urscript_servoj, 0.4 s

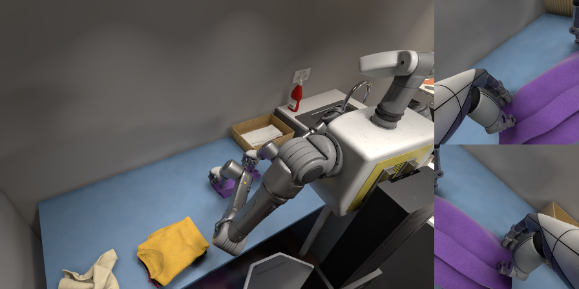R joints 56 19 -103 87 14 -60 101, 553 57 28, -4 -1 -100, 97 23 -4, 29, tips 15 30 134, 25 74 135, 7 77 135, -11 72 132. L joints 1 29 -37 105 -6 -67 59, 504 261 28, -3 -1 -100, -97 -23 4, 25, tips 16 -33 134, 25 -73 135, 6 -74 135, -11 -69 131. Torso joints 905. Base. Camera -290 675 1081, 68 -33 -66, -39 -92 5
servoj([0.9705, 0.3273, -1.7947, 1.5151, 0.2376, -1.0548, 1.7696]) # right
rq_move(182) # right
set_thumb([0.015, 0.030, 0.134]) # right
set_index([0.025, 0.074, 0.135]) # right
set_middle([0.007, 0.077, 0.135]) # right
set_ring([-0.011, 0.072, 0.132]) # right
servoj([0.0133, 0.5070, -0.6417, 1.8311, -0.1111, -1.1751, 1.0380]) # left
rq_move(194) # left
set_thumb([0.016, -0.033, 0.134]) # left
set_index([0.025, -0.073, 0.135]) # left
set_middle([0.006, -0.074, 0.135]) # left
set_ring([-0.011, -0.069, 0.131]) # left
set_torso([0.905])
set_base([0.000, 0.000, 0.0000])

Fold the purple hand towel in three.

servoj([0.9636, 0.3330, -1.7953, 1.5322, 0.2284, -1.0674, 1.7735]) # right
rq_move(155) # right
set_thumb([0.014, 0.023, 0.134]) # right
set_index([0.025, 0.080, 0.135]) # right
set_middle([0.007, 0.084, 0.135]) # right
set_ring([-0.011, 0.079, 0.132]) # right
servoj([-0.0010, 0.5058, -0.6448, 1.8434, -0.1261, -1.1781, 1.0409]) # left
rq_move(166) # left
set_thumb([0.015, -0.027, 0.134]) # left
set_index([0.025, -0.080, 0.135]) # left
set_middle([0.006, -0.081, 0.135]) # left
set_ring([-0.011, -0.076, 0.131]) # left
set_base([0.000, 0.000, 0.0002])
